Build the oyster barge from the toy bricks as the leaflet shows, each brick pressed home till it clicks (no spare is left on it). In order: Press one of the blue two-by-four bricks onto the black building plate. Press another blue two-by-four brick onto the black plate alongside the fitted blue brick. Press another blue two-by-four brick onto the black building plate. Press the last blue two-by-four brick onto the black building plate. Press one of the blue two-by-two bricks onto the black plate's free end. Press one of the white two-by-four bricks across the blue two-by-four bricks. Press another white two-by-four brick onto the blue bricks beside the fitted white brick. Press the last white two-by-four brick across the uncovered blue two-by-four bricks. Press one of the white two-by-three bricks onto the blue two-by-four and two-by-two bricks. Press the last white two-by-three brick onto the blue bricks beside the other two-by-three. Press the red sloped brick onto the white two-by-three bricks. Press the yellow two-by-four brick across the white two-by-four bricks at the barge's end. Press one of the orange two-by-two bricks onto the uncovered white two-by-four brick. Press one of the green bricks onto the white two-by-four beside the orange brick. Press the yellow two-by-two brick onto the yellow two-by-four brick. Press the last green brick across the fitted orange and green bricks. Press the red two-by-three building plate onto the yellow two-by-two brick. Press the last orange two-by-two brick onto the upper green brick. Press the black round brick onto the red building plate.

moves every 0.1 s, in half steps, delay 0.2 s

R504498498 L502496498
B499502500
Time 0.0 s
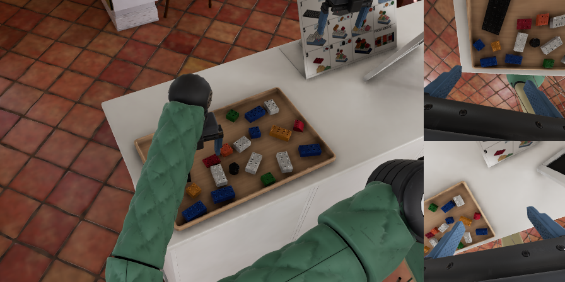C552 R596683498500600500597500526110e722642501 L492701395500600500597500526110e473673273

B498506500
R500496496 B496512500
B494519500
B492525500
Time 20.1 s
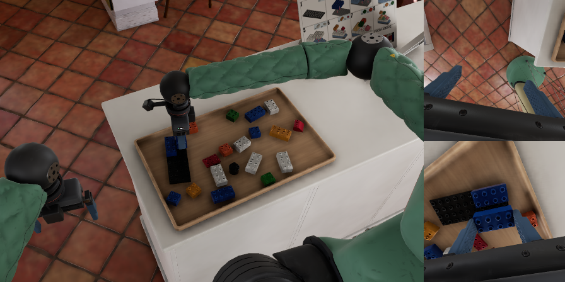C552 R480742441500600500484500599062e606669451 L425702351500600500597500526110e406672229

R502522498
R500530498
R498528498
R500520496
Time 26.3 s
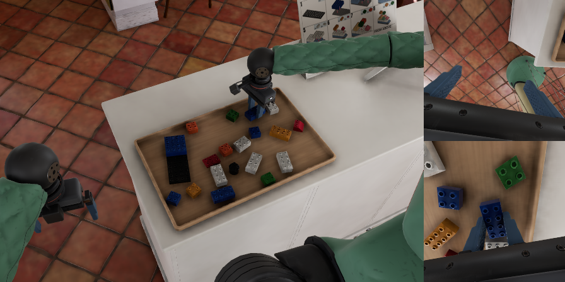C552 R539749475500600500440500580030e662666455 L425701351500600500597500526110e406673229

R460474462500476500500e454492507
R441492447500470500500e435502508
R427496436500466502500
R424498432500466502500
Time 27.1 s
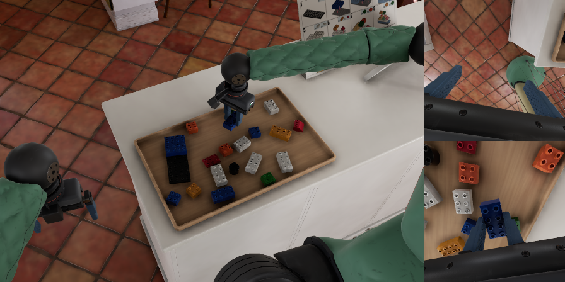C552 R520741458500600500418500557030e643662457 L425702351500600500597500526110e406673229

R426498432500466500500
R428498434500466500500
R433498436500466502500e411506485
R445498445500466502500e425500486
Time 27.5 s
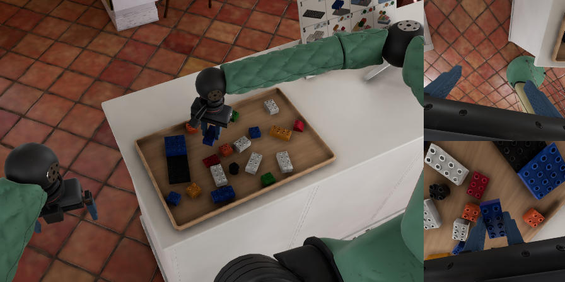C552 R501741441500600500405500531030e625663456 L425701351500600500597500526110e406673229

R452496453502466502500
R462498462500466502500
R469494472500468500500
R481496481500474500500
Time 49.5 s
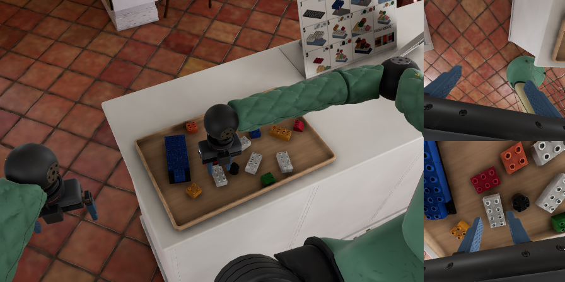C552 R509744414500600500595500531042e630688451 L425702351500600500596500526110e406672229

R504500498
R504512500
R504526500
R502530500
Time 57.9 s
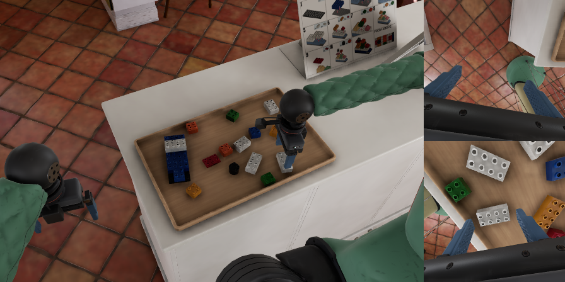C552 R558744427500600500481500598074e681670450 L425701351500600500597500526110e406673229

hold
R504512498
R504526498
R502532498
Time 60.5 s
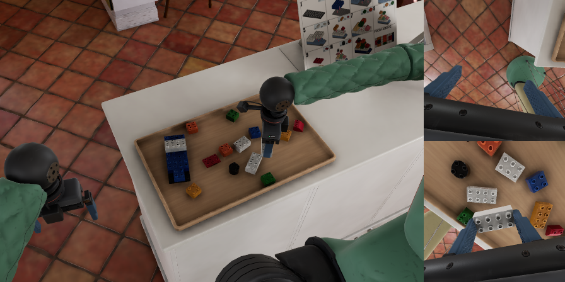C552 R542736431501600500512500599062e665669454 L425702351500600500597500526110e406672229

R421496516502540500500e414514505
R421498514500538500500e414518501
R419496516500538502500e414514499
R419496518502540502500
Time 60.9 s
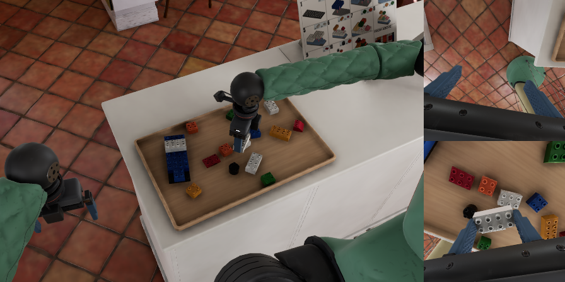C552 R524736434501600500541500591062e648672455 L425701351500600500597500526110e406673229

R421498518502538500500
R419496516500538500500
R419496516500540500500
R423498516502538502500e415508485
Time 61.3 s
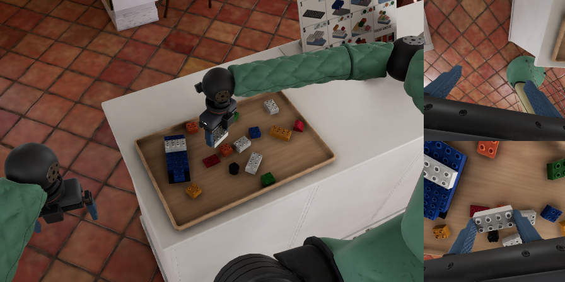C552 R506736438501600500565500576062e631674455 L425702351500600500597500526110e406673229

R425498516502538502500e417506483
R435496514502538502500e425506484
R445496511500538500500e433510482
R453496509500540500500e441508483
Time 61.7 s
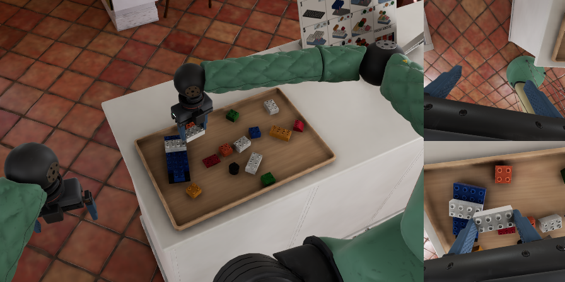C552 R487736442501600500585500553062e614675452 L425701351500600500597500526110e406672229

R466496506502538500500
R480496503502530502500
R488496501500520502500
R496500502500512500500
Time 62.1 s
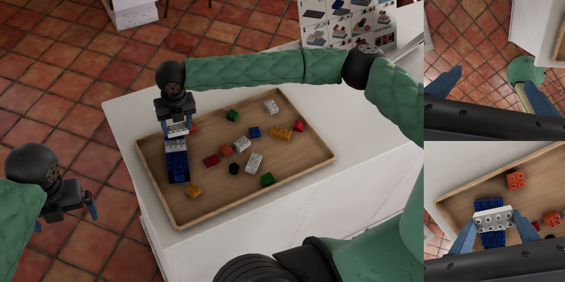C552 R477736444501600500597499526062e604677449 L425702351500600500597500526110e406673229

R502504500
hold
hold
hold
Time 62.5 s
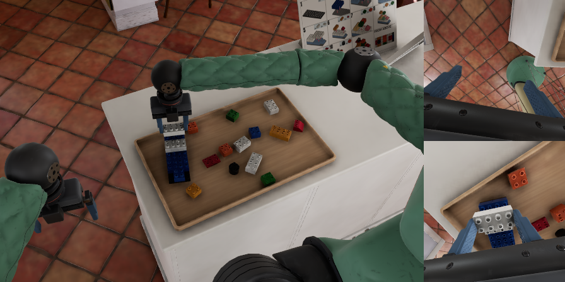C552 R475737445501600500599499516062e602678448 L425701351500600500597500526110e406673229

hold
hold
hold
R504496498
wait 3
R502510498
R500522498
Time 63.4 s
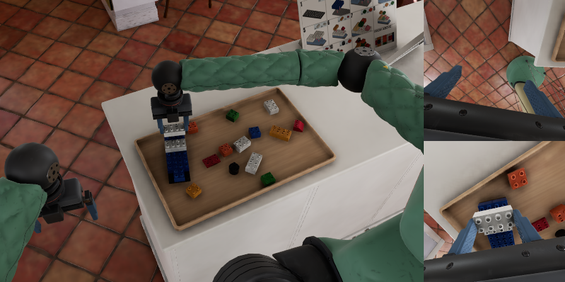C552 R475737445501600500599500516062e602678449 L425701351500600500597500526110e406673229

R502528496
R502526494
R502520494
R502512496
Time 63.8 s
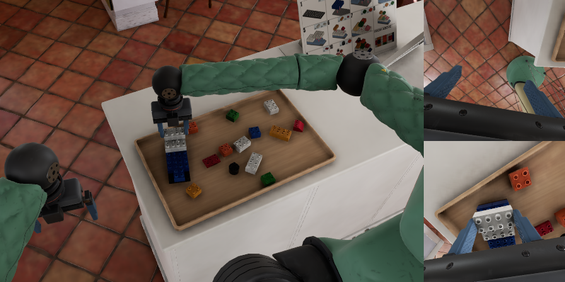C552 R475742445501600500599499516062e602680448 L425702351500600500597500526110e406673229

R502508498
R504512498
R504520498e486508493
R504526498
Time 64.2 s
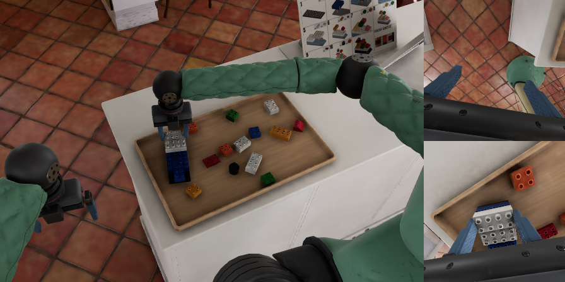C552 R475745444500600500599500516062e602682447 L425701351500600500597500526110e406673229

R504530498
R504534498
R504534498
hold
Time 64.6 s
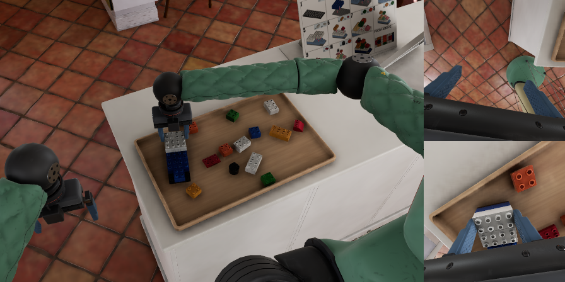C552 R475747444500600500599500516064e601682447 L425701351500600500597500526110e405672229

hold
hold
R504508498
R504498498500502500510
R504496498500502500506
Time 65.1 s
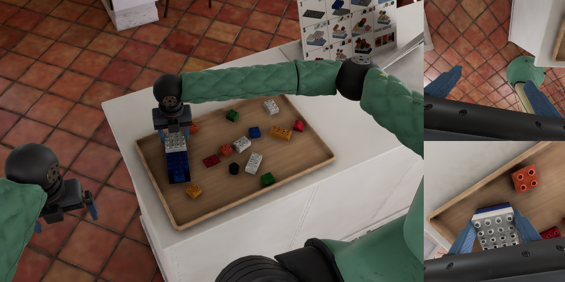C552 R475748444500600500599500516063e601683447 L425701351500600500597500526110e405672230

hold
hold
hold
hold
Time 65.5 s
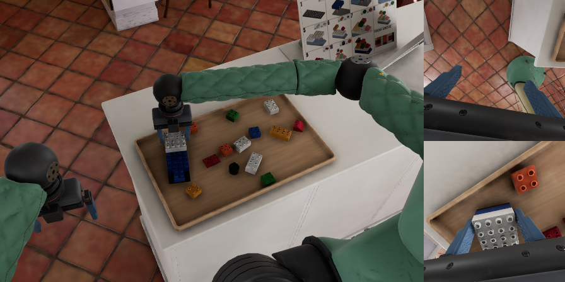C552 R475748444500600500599500516069e602683447 L425702351500600500597500526110e405673229

R502494498
R502484500
R502470500
R504458498500498500500
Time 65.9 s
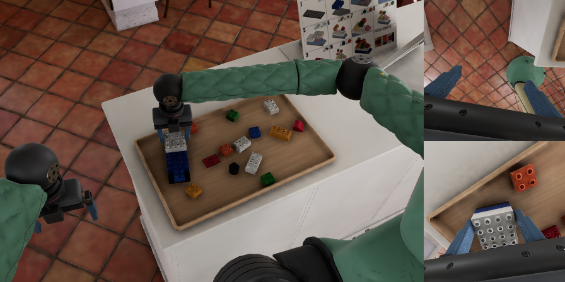C552 R475748444500600500599500516069e602683447 L425701351500600500597500526110e406673229

R508454496500496500500
R525468491500488500500e508484506
R545486486500478500507e526492509
R567498480500470500500e547498513
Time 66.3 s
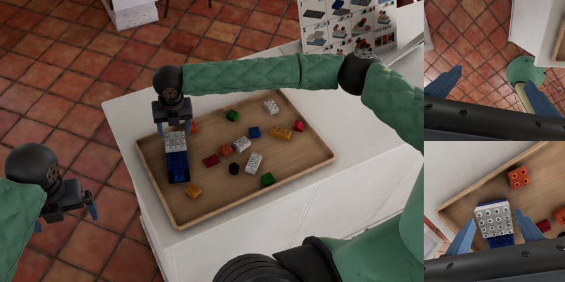C552 R476739444500600500598500518069e602680448 L425701351500600500597500526110e406673229

R584498473500464500500e563502513
R590500471500464500500e569498514
R590502469498464500500
R590504469498462500500
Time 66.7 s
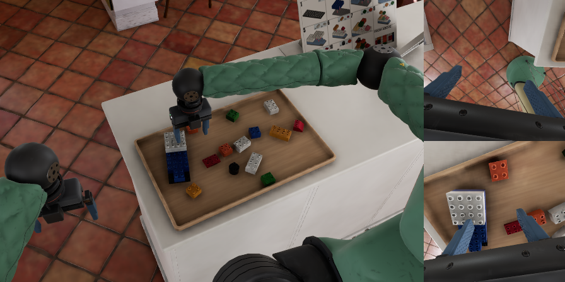C552 R488739440500600500593500538076e615678452 L425701351500600500597500526110e406672229

R592506469500462500500
R592508471500464500500
R592508471500464498500e570498502
R590508473500464498500e570490502
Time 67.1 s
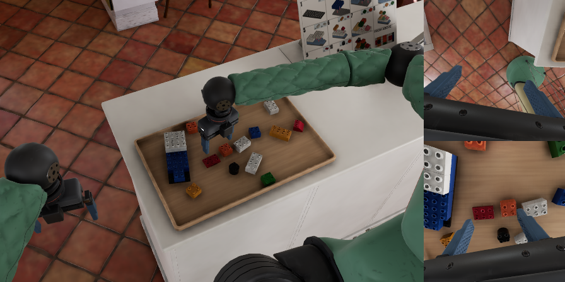C552 R510740433500600501576500565076e633678454 L425701351500600500596500526110e406673229

R584508475498464500500
R573506476498464500500
R557506481500464500500
R539504488500472500500
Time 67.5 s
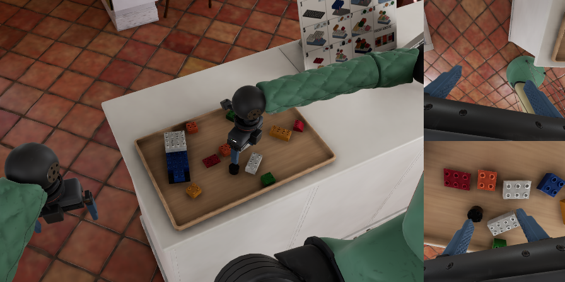C552 R529743428500600500556500583076e650676454 L425701351500600500597500526110e406673229

R523502491500480498500
R512500495
R506498498500496500500
hold
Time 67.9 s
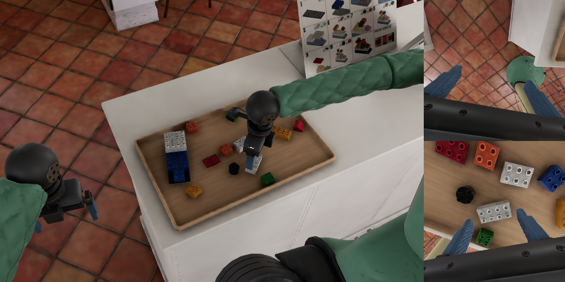C552 R536744426500600500540500592076e658675454 L425701351500600500597500526110e406673229

R502498498
hold
hold
hold
hold
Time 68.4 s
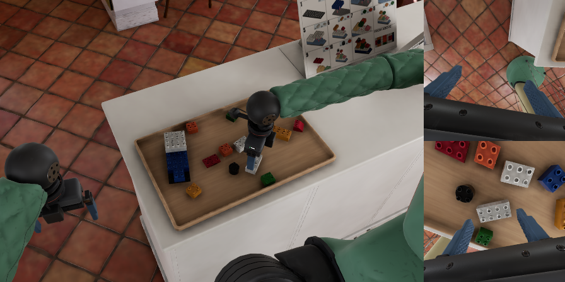C552 R536744425500600500538500592076e658675454 L425701351500600500597500526110e406673229

hold
R500514498
R500528498
R502530498
R502526498e488514497
R502518498e490508499
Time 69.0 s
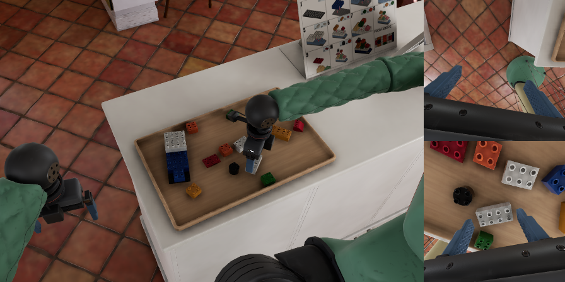C552 R536748425500600500539500592076e658677453 L425701351500600500597500526110e406673229

R502510500e492506500
hold
hold
R504498498500502500477
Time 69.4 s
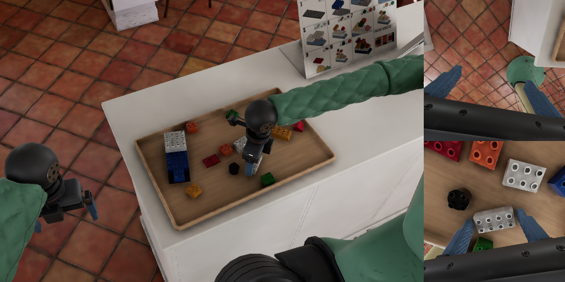C552 R536752425500600500539500592076e658679453 L425701351500600500597500526110e406673229

hold
R502498498500500500500
hold
hold
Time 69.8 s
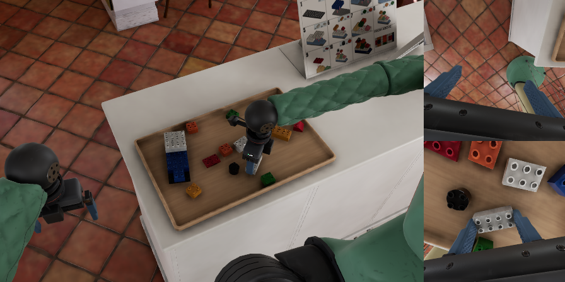C552 R536752425500600500539500592063e658679453 L425701351500600500597500526110e406673229

hold
R502484498
R502466498
R500444500500502500500
R494430500500506500500
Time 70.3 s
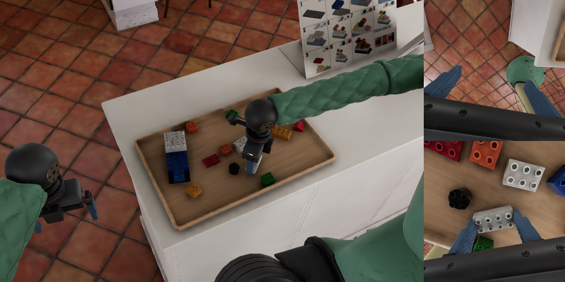C552 R536751425500600500539500592062e658679453 L425701351500600500597500526110e406673229

R474438499500514500500
R452454499500524500500e441486509
R428476502500532500500e421496508
R414490505500536500500
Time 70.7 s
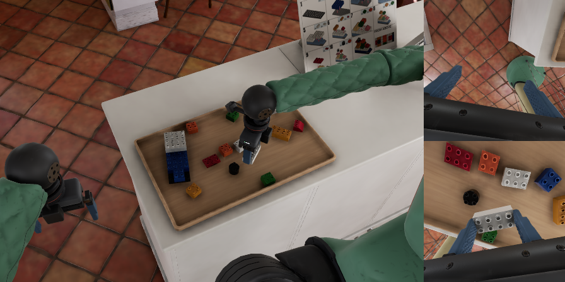C552 R531738426500600500546500589062e655674454 L425701351500600500596500526110e406673229

R412496503500536500500
R412496503502536502500
R412498501502534502500
R410498501500536502500e402510489
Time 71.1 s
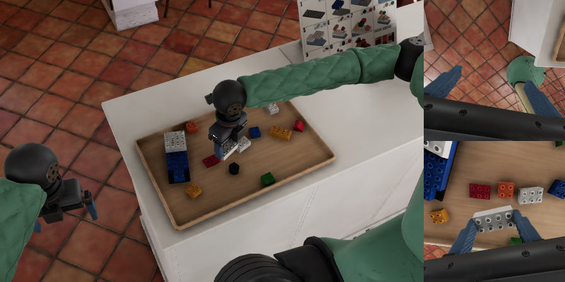C552 R512736427501600500568500573062e638674455 L425702351500600500597500526110e406673229

R414496503500536500500
R422496504502534500500
R430498502502534502500
R442496503502536502500
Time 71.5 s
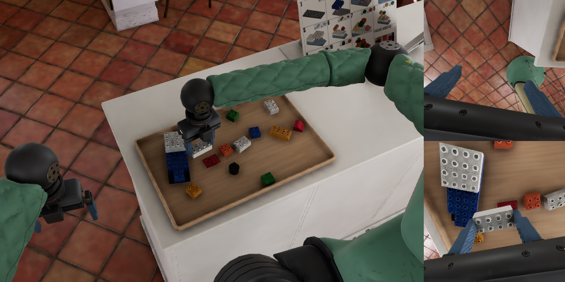C552 R495736427501600499583499555062e619676453 L425701351500600500597500526110e406673229

R454496501500536502500
R464496500500534500500
R478496499500528500500
R488498497502520502500
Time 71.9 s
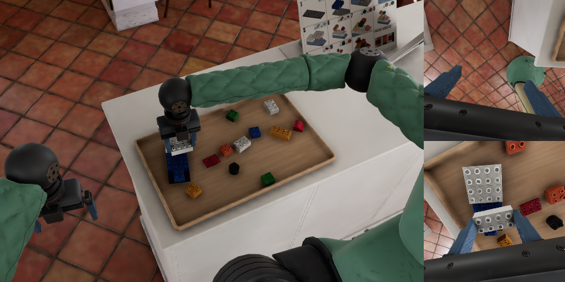C552 R480736428501600500596500528062e606679450 L425702351500600500597500526110e406673229

R496502500
R502502500500502500500
R502500498
R502498498
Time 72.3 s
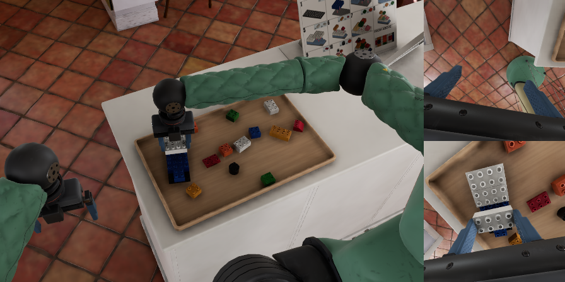C552 R477737428500600500599500516062e603680448 L425701351500600500597500526110e406673229

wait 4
R504496498
Re490496497
hold
hold
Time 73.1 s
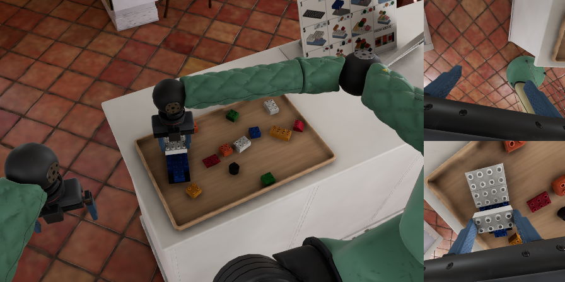C552 R477737428500600500599500516062e603680448 L425701351500600500597500526110e406673229

hold
R504510498
R504526498500502500500
R502532500
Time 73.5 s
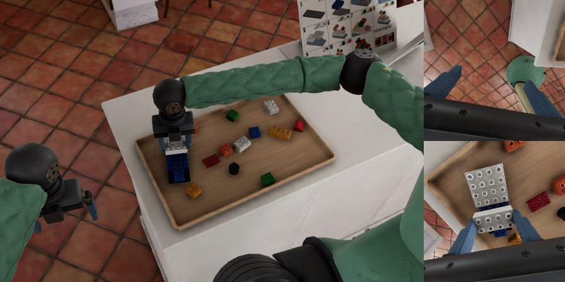C552 R477737428500600500599500516062e603679448 L425701351500600500597500526110e406672229

R502528502
R502518500
R504510498
R504510498
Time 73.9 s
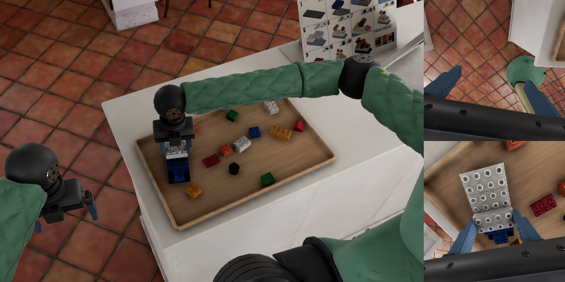C552 R477743429501600500599499515062e603683447 L425701351500600500597500526110e406672229

R502514498
R502520498
R502528498
R502534498
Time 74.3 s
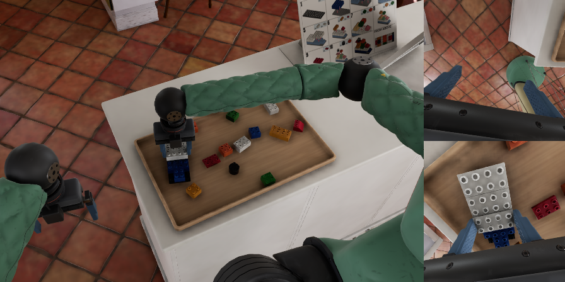C552 R477745429500600500599500515062e603684447 L425701351500600500597500526110e406672229

R502532498e490512493
R504532498
hold
hold
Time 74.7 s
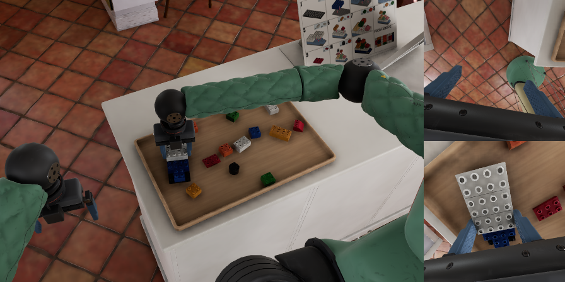C552 R477747429500600500599500515063e602685447 L425701351500600500597500526110e405672230

hold
R502514498
R502500498500500500510
R502496498500500500506
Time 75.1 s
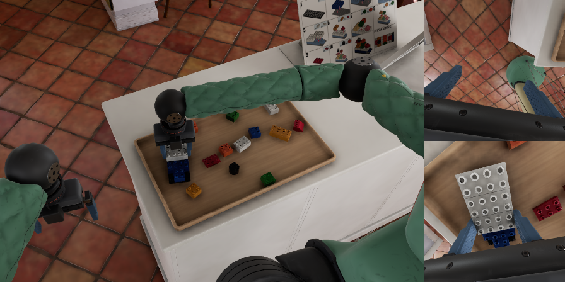C552 R477747429500600500599500515062e602684447 L425702351500600500597500526110e405672230

hold
hold
R506492494
R504480496
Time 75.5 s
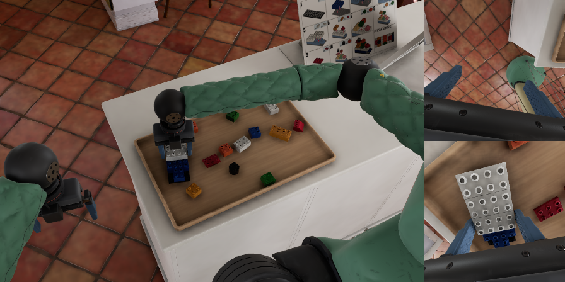C552 R477747429500600500599500515068e603684447 L425702351500600500597500526110e405673229

R504468500
R510462505
R521466513500498500500
R544478530500496500500
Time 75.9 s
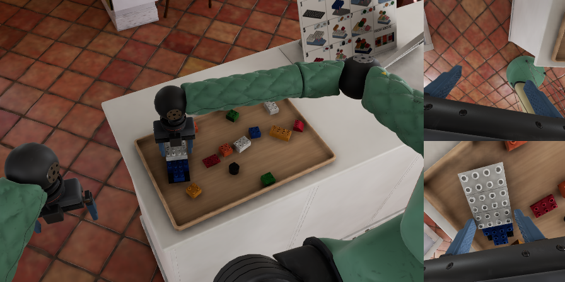C552 R478742429500600500599500515068e603683447 L425701351500600500597500526110e406673229

R568488546500494500475e557488517
R585496557500492500500e573490518
R593498561500492500500e579496514
R593500561498492500500e579494512
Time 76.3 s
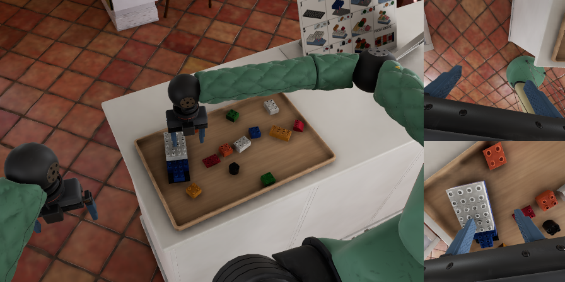C552 R488739437500600500598500519068e612680451 L425701351500600500597500526110e405672229

R591502561500492500500
R589504561500492500500
R593504563500492500500
R595504565500494500500e576494500
